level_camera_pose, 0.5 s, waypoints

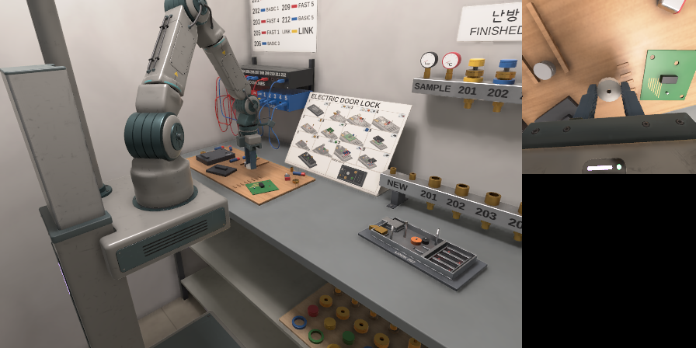R -58 450 1135, 0 100 0, 42 0 -91, 34. Base. Camera 511, -2 40 92, 100 5 0
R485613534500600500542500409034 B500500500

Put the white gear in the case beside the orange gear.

R520605497500600500575500433028
